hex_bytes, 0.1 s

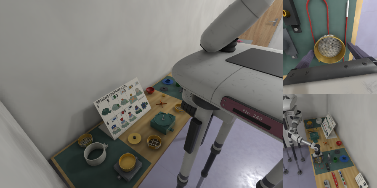R 491 788 1108, 0 100 0, 86 1 -52, 110. Base. Camera 814, -2 57 82, 100 4 0

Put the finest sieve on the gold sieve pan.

8008008008008008005D1800800800
